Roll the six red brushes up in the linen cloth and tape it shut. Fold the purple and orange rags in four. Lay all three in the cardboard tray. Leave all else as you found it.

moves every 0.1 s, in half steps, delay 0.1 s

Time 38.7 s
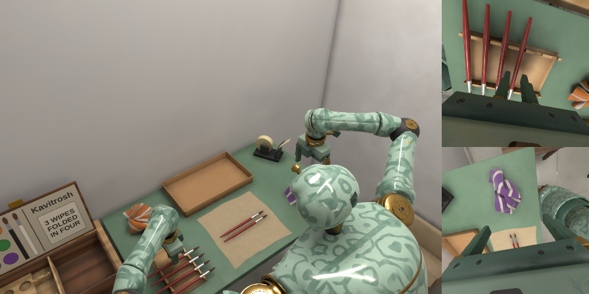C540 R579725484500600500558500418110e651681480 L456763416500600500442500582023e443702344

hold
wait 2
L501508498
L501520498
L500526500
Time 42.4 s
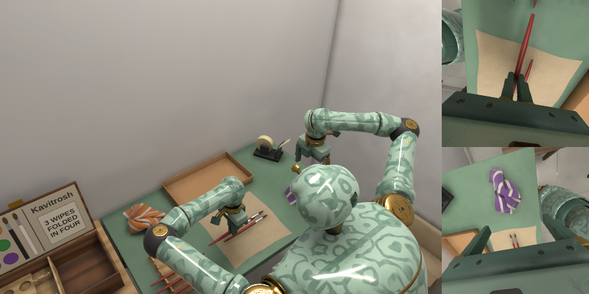C540 R579725484500600500558500418110e651681480 L513760444500600500442500582009e464697394

L559516529501500498500
L533530515
L512538506
L504540502500500500500
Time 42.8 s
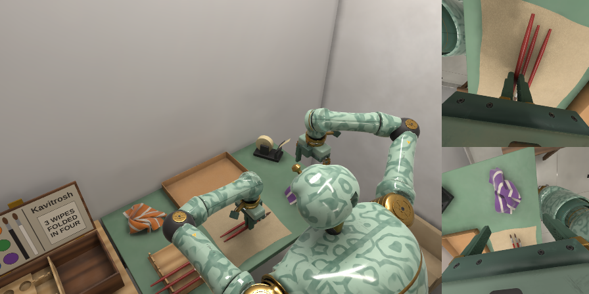C540 R579725484500600500558500418110e651681480 L524765449500600500442500581009e470700400

L501534498
L498522499
L495512502
L495504506
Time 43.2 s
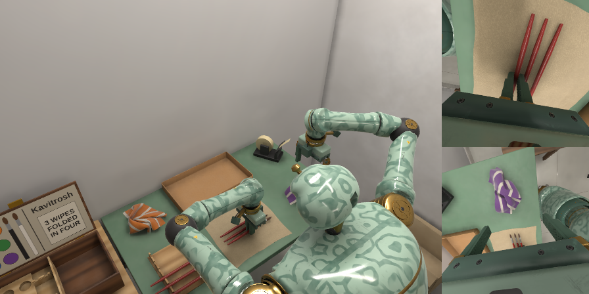C540 R579725484500600500558500418110e651681480 L524772449500600500442500581009e471704401

L495500506
L495500506
L495500506
L495500506
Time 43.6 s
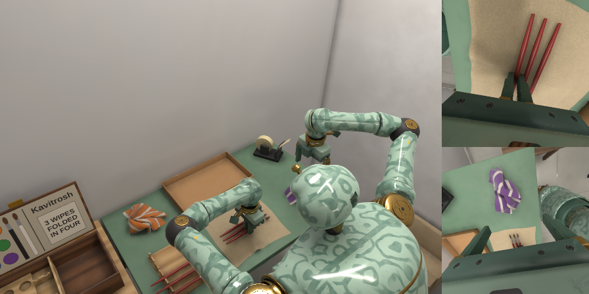C540 R579725484500600500558500418110e651681480 L522772451500600500442500581009e471704401

hold
L499500502
hold
hold
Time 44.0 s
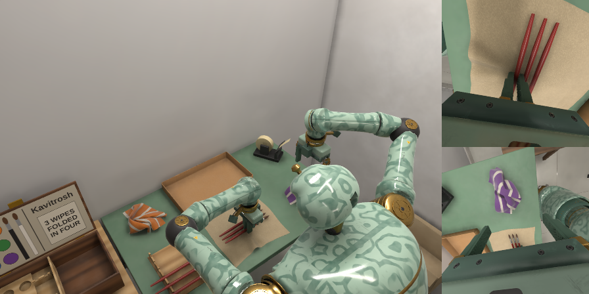C540 R579725484500600500558500418110e651681480 L522772452500600500442500581009e471705401

hold
L501500498500500500510
L501500498500500500505
hold
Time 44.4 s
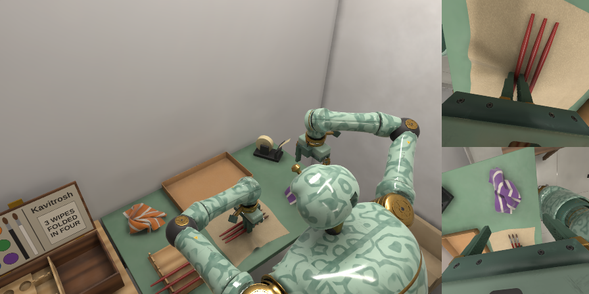C540 R579725484500600500558500418110e651681480 L522772452500600500442500581017e471705401

L500500500
L500496500
L501478498
L501460498
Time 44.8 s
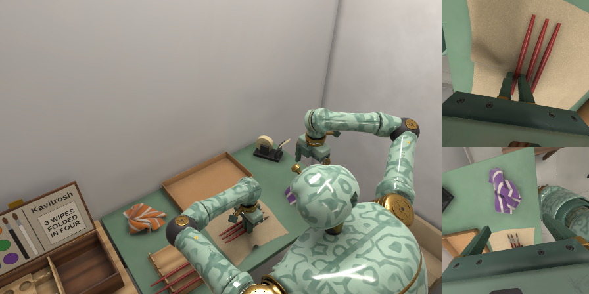C540 R579725484500600500558500418110e651681480 L522771452500600500442500581014e471703401

L499452497
L492456494
L472468481
L451478465500500500503
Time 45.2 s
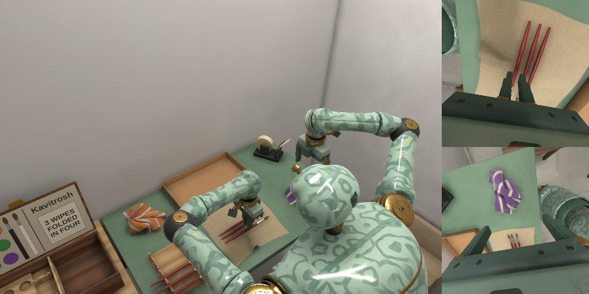C540 R579725484500600500558500418110e651681480 L520762451500600500442500581014e468697398

L435488452
L427496446
L420500445
L420500445
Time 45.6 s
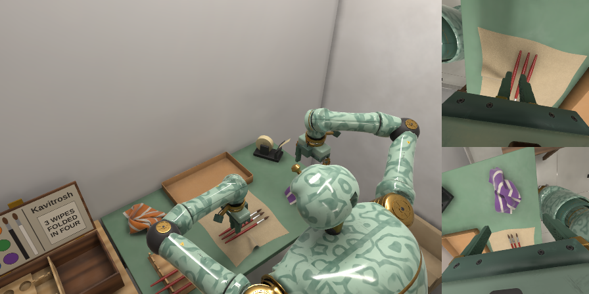C540 R579725484500600500558500418110e651681480 L506760440500600500442500581017e456696384

L421500443
L421500443499500502503
L421500443
L421498443
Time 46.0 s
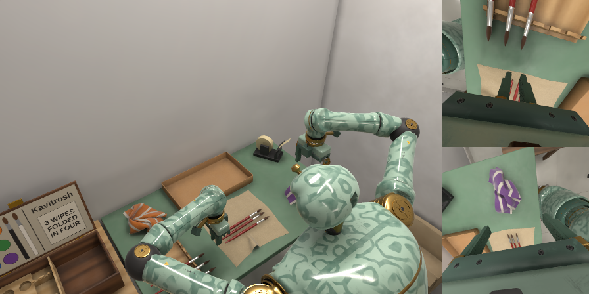C540 R579725484500600500558500418110e651681480 L489760428500600501442499581020e447697365

L421498443
L420500445
L420500445
L426500448500500500503
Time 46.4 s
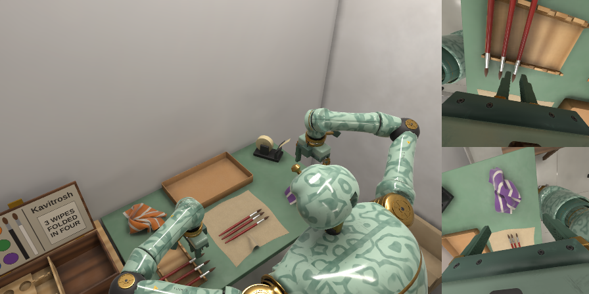C540 R579725484500600500558500418110e651681480 L471760416500600500442500581020e443699346

L448512462
L471524478
L489518492
hold
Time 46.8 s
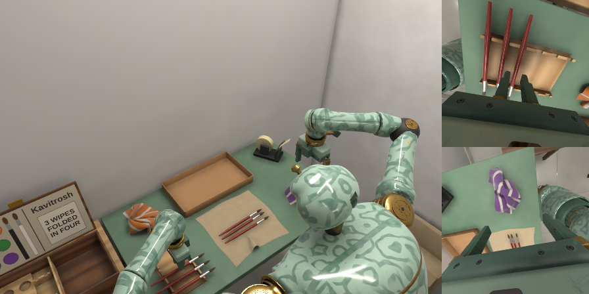C540 R579725484500600500558500418110e651681480 L461763409500600500442500581023e443702338

hold
hold
L500510500
L500518500
L501522498
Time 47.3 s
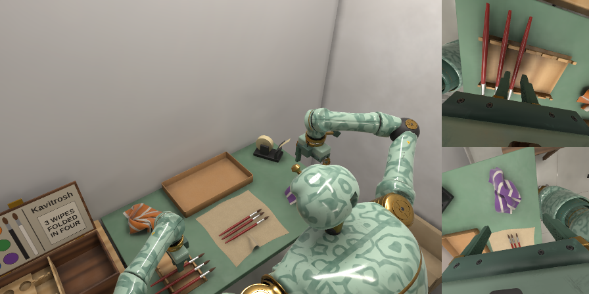C540 R579725484500600500558500418110e651681480 L461765409500600500442500581023e443703339

L501520498
L500512500
hold
hold
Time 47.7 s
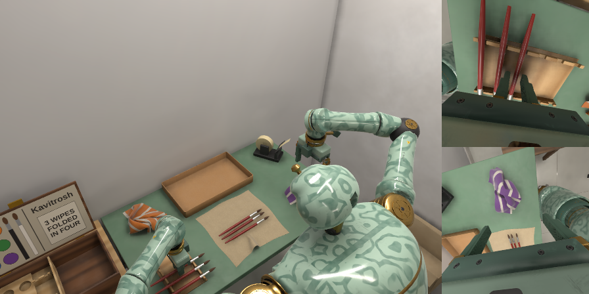C540 R579725484500600500558500418110e651681480 L461768409500600500442500581023e443704339

L501500498500500500485
hold
hold
hold
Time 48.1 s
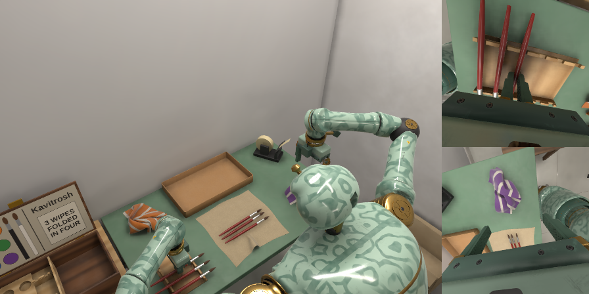C540 R579725484500600500558500418110e651681480 L461768409500600500442500581009e443704339

hold
L500498500500500500497
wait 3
L503476499
L506456501
L520456513
